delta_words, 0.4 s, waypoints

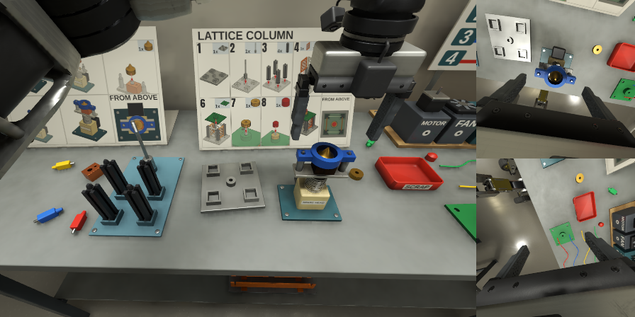R 402 110 200, 0 100 0, 12 0 99, 110. L 150 191 264, 0 100 0, 100 0 -2, 110. Base. Head 7 43. Camera 384, 0 69 73, 100 0 0

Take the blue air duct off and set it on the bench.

L left 1 down 43 near 1 B500500500
